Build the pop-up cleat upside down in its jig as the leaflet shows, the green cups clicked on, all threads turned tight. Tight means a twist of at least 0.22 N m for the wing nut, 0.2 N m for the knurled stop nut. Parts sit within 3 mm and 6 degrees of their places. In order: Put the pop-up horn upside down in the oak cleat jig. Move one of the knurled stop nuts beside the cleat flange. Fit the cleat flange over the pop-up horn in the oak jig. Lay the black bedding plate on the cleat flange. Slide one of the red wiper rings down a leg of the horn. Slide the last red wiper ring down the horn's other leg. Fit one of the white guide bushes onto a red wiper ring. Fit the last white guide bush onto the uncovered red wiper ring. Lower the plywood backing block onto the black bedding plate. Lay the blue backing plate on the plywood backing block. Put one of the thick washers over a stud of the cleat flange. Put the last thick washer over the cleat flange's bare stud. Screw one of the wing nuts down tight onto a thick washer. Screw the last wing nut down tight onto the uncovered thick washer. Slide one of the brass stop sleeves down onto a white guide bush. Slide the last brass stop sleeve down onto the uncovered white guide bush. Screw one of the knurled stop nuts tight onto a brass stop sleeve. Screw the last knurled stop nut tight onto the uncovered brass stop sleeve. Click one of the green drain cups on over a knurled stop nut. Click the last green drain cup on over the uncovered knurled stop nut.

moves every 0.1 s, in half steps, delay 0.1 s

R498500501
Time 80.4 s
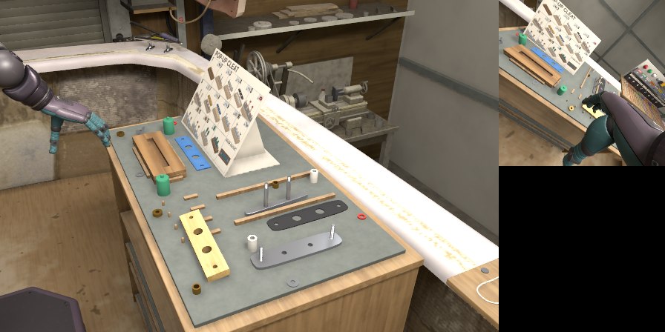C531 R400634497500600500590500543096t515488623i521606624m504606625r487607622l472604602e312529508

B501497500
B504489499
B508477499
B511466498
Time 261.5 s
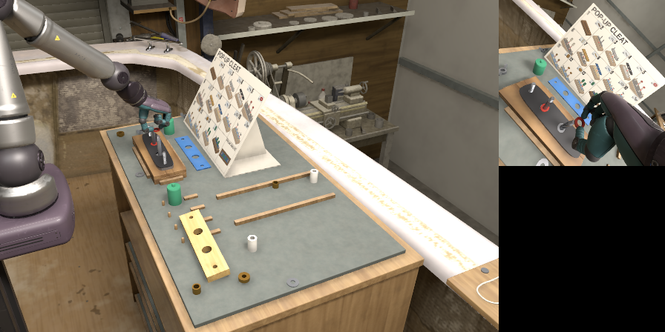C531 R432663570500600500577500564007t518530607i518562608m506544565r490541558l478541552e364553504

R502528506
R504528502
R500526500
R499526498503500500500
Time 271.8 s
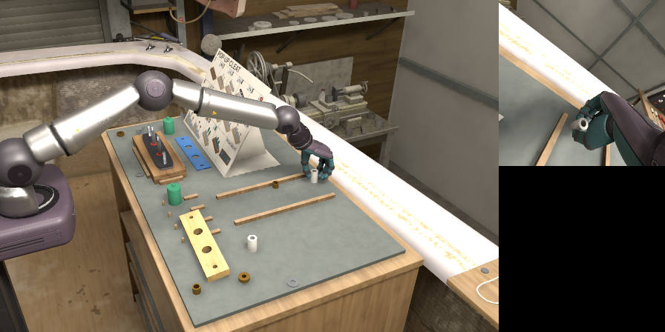C531 R550688549500600500591500541017t515529625i521562626m504561626r488560622l473561609e442610519

Rt501512497i500495499m500499499
R498492497
R500478493i500493498m500496498
R493460480m500495498r500499500
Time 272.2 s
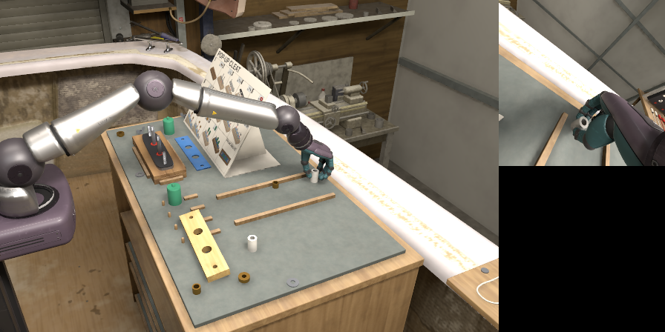C531 R550687549500600500591500541015t516533624i521563626m504563626r488557622l472559609e442610519

R477442459
R452434436
R421434417t500510497e443376477
R399442403
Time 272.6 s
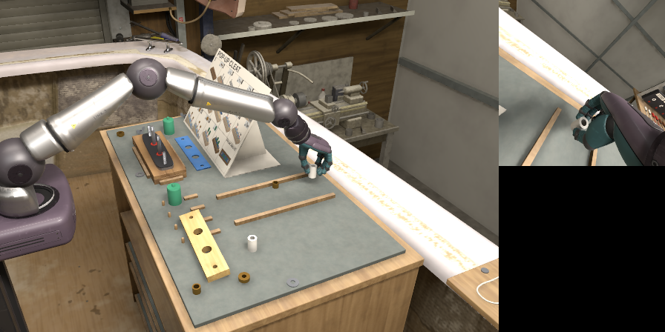C531 R546679542500600500591499541015t515532624i521562625m504562625r488556622l472559609e439601517

R384448397498500501500
R379450398
R376450400
R369450413498504501500
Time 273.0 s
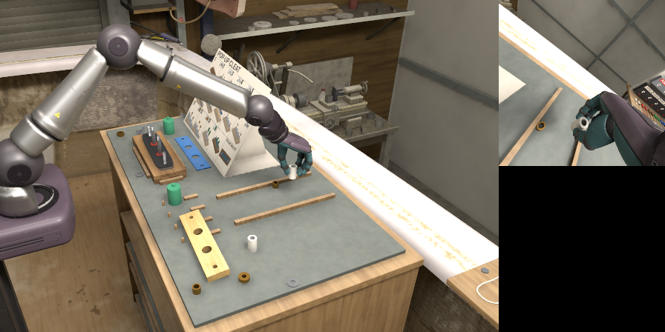C531 R531672529501600500591499541015t515532624i521562625m504562625r488556622l472559609e428580511

R360452432498508501500
R351456463501512502500
R346462497501516502500
R349468532501520502500
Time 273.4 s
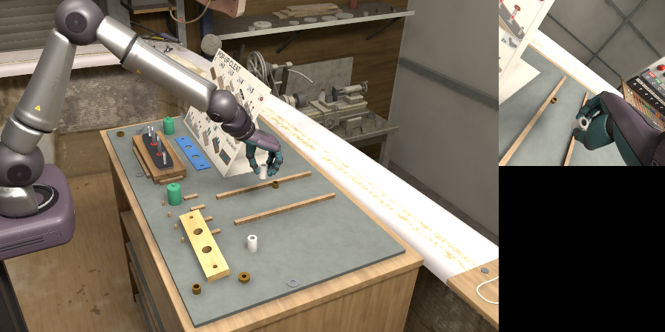C531 R507663518501600500593499537015t515532624i521562625m504562625r488556622l472559609e411564502

R358476560498524501500
R371482581498526501500e376478544
R381488595498528501500e385490550
R388490600500528500500e388500550
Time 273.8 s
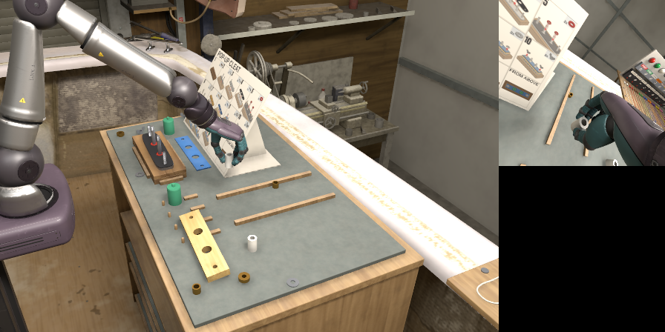C531 R485660527500600500597500525015t515532624i521562625m504562625r488556622l472559609e391556506

R387490606500528500500e389508552
R385490610500528500500e388514550
R383490611500528500500
R382490612502530499500
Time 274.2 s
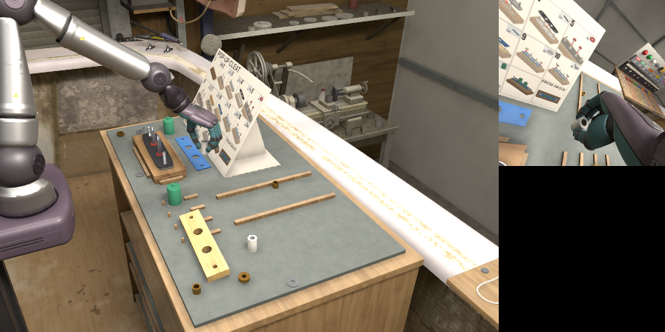C531 R470659542500600500599500512015t515532624i521562625m504562625r488556622l472559609e373556514

R382490612502530499500
R380490614502530499500
R380490614500528500500
R382490612500528500500
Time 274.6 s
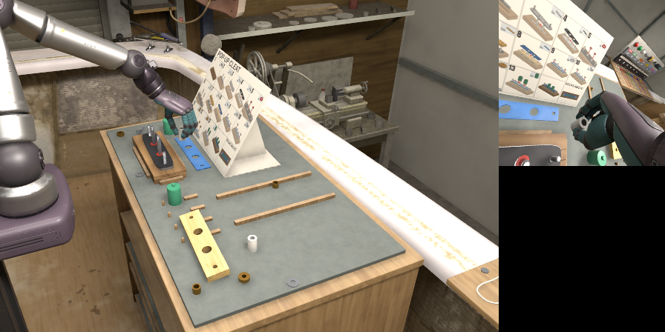C531 R449657562500600500600500494015t515532624i521562625m504562625r488556622l472559609e355562523

R382492612500528500500
R389492605500526500500
R402494590501522502500
R426494568501518502500
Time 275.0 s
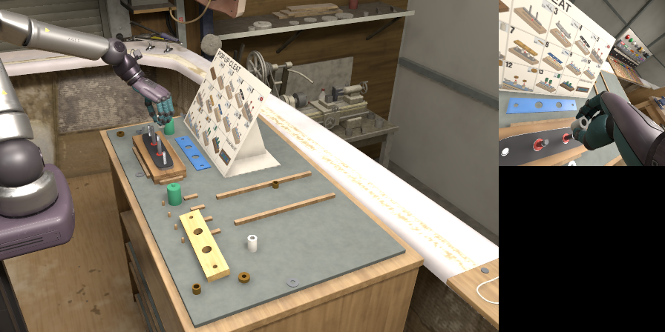C531 R434656578501600500598499481015t515532624i521562625m504562625r488556622l472559609e341571530

R455498541
R479498518
Rt501510498i499492498
R497498500
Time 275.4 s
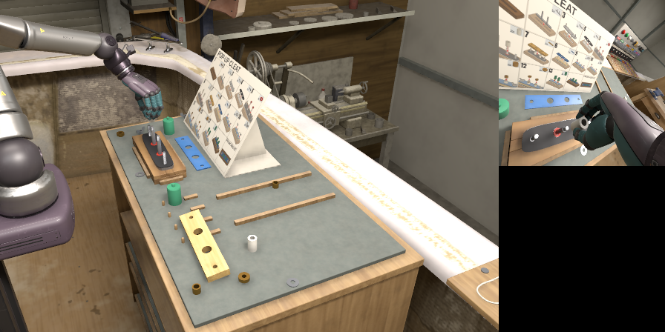C531 R424656587500600500596500473015t515532624i521562625m504562625r488556622l472559609e337575533

hold
hold
R498510504500500497500
R497522510502500493500
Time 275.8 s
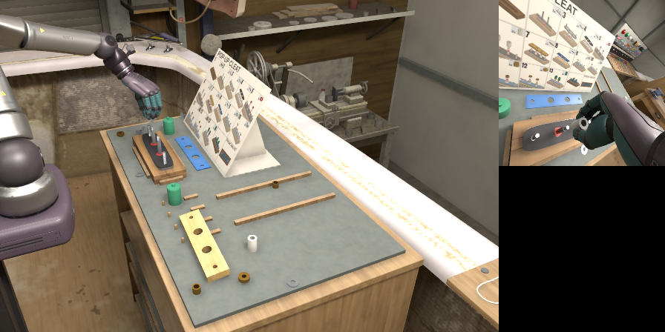C531 R424656587500600500596500473015t515532625i521561626m504562625r488556622l472559609e337575533

R497530510
R498532507
R500530500
R502528499
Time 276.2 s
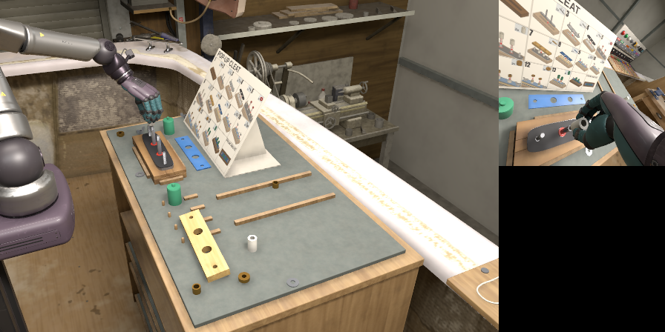C531 R424660589503600501596497473015t515532625i521561626m504562625r488556622l472559609e335578535

R500528497
R500528497
R500536497
R500546497
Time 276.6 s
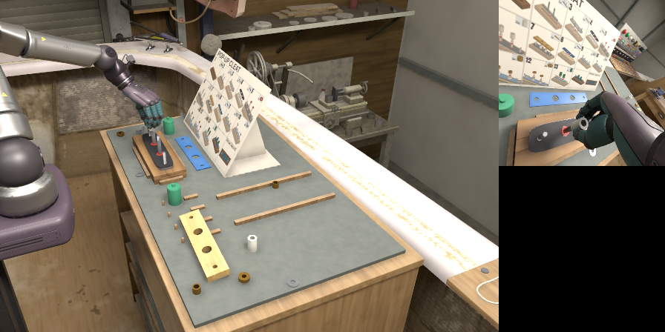C531 R424664589503600501596497473015t515532625i521561626m504562625r488556622l472559609e335580537

R500556497
R500558497
R499548498
R499536498502500499500
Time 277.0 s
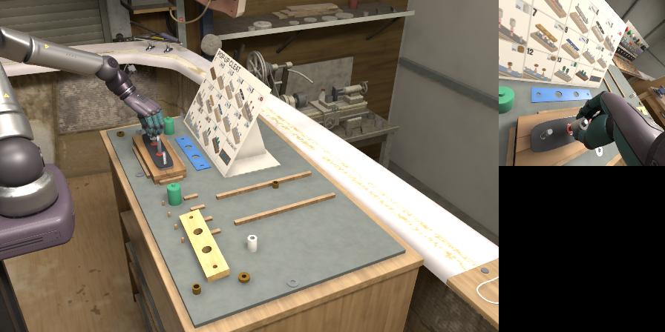C531 R424673589503600501596497473015t515531625i521561626m504561625r488556622l472559609e335584540

R498522497
hold
hold
hold
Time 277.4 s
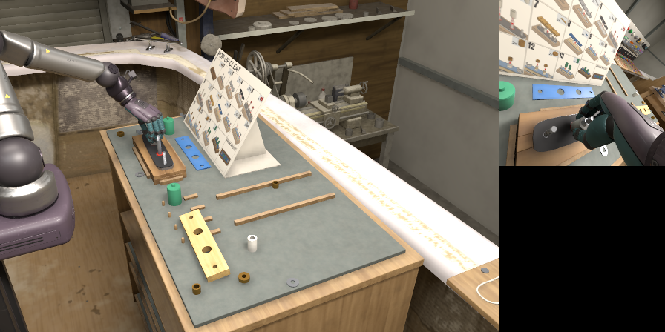C531 R424677589504600501596497473015t515532625i521561626m504562625r488556622l472559609e334586542

Rt501508498i500495498m501497499
Rt500503499i500498499m500499499
Rt500499500i500501500m500501500r500501500l500501500
Rt500497500i500503500m500503500r500504500l500504500
Rt500495500i500505500m500505500r500506500l500506500
Rt500490500i500510500m500510500r500513500l500509500
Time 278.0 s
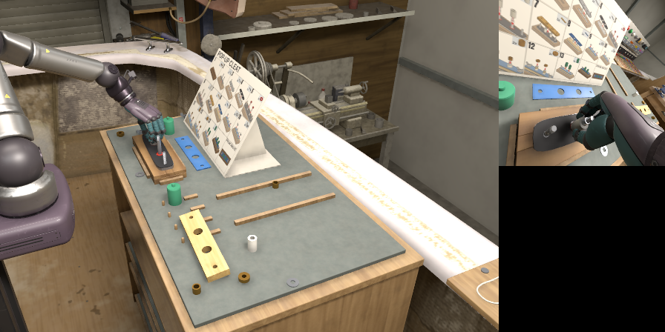C531 R424677589504600501596497473018t515530625i521564626m504564625r488557622l472560609e334586542

Rt500493500i500507500m500507500r500512500l500510500
Ri500503500m500503500l500509500
hold
hold
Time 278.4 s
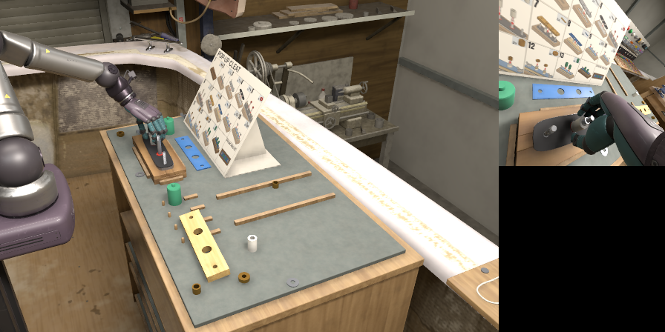C531 R424677589504600501596497473035t515522625i521572626m504572625r488571622l472572609e334586542

hold
Rt500501500
R502496499
R502482499
R500462497
R500436497498500501500
R499418498500500503500
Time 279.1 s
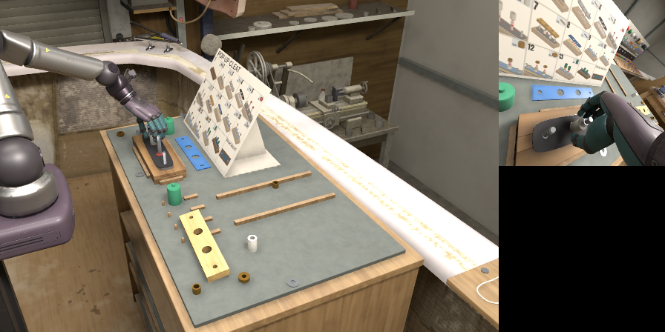C531 R424675589504600501596497473034t515522625i521571626m504571625r488571622l472574609e335585541

R499416498498500504500
R502424499498500507500
R500450497
hold
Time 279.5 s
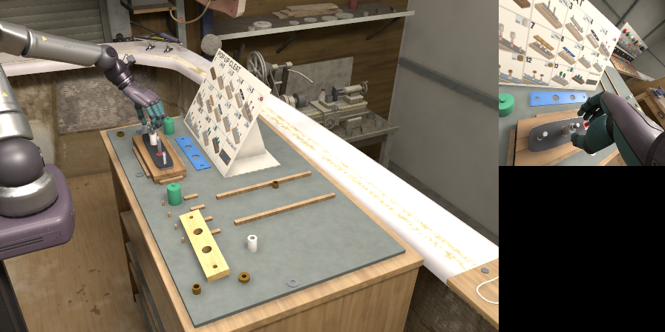C531 R424664589502600501596498473034t515522625i521571626m504571625r488571622l472574609e336579536

hold
R500496497
hold
hold
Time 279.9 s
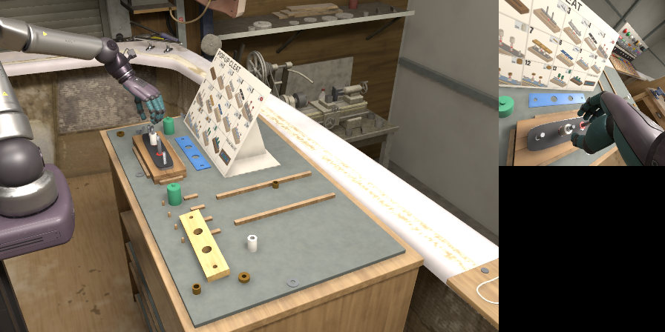C531 R424660589500600500596500473034t515522625i521571626m504571625r488571622l472574609e337577535

hold
B499500500
B491500500
B476500500
B459500500
B449501500
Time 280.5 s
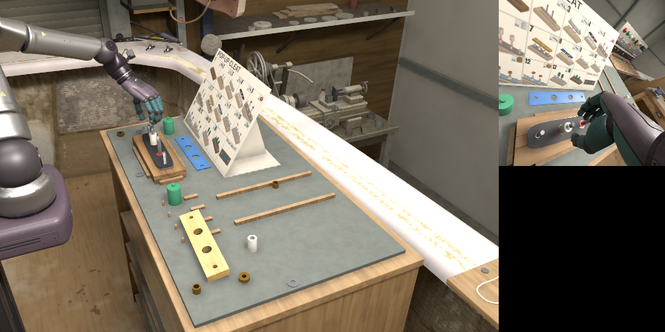C531 R422660588500600500596500473034t515522625i521571626m504571625r488571622l472574609e334577533

B446501500
B452501499
B464500499
B482500500
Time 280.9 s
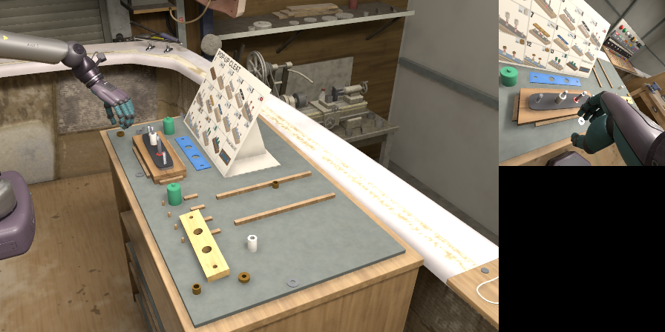C531 R401660579500600500596500473034t515522625i521571626m504571625r488571622l472574609e314577525

hold
hold
hold
hold
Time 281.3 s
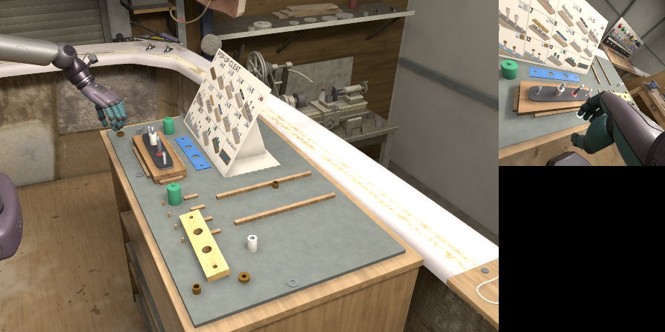C531 R397660577500600500596500473034t515522625i521571626m504571625r488571622l472574609e310577523

hold
hold
hold
hold
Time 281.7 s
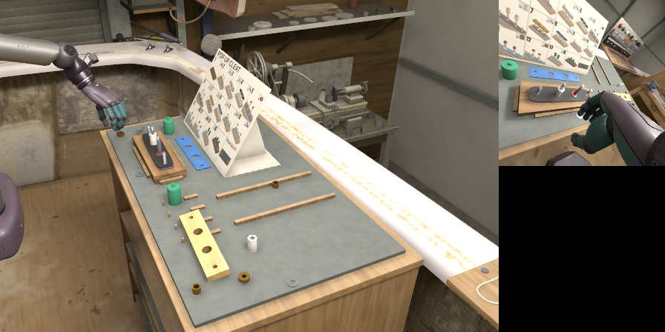C531 R397660577500600500596500473034t515522625i521571626m504571625r488571622l472574609e310577523

R512486486
R527476470500502500500
R558480440500506500500
R583496417500508500500
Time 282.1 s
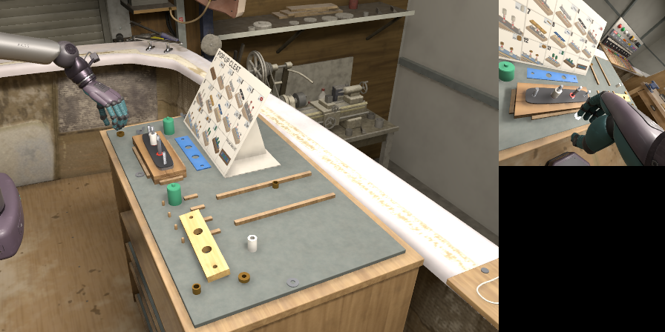C531 R399658575500600500596500473034t515522625i521571626m504571625r488571622l472574609e311576522

R603510397500510500500
R614516388500510500500
R616518384500512500500
R616518382500512500500
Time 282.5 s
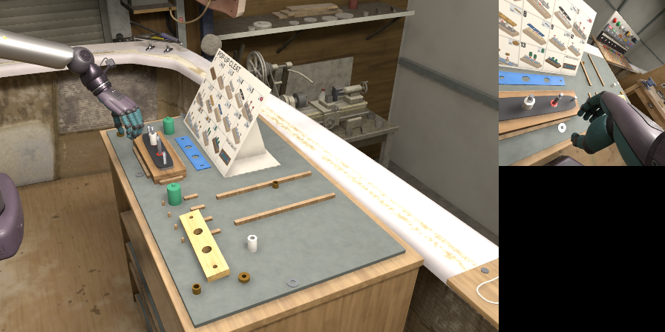C531 R415659559500600500595500468034t515522625i521571626m504571625r488571622l472574609e318573522

R616518382500512500500
R616518382502510499500
R616518382502510499500
R616518382500512497500
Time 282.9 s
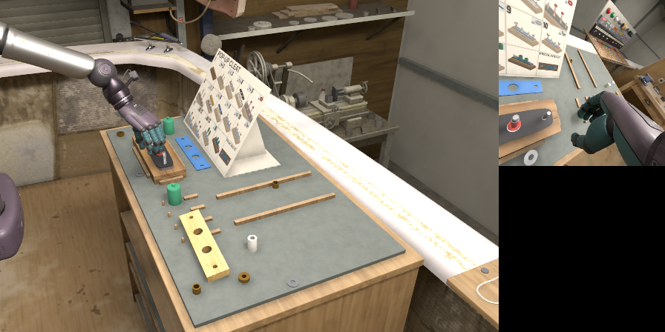C531 R433662541499600500593501462034t515522625i521571626m504571625r488571622l472574609e330571523

R616518382499512498500
R616518382499512498500
R615518383500510500500
R616518382502510499500
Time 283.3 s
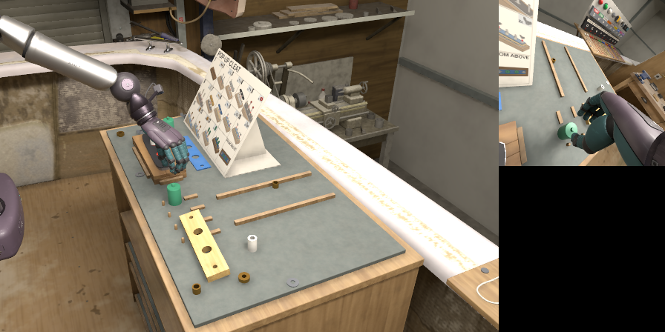C531 R452665523500600500590500456034t515522625i521571626m504571625r488571622l472574609e346570524

R616518382502512499500
R616518382500512497500
R616518382500512500500
R616518382500512500500
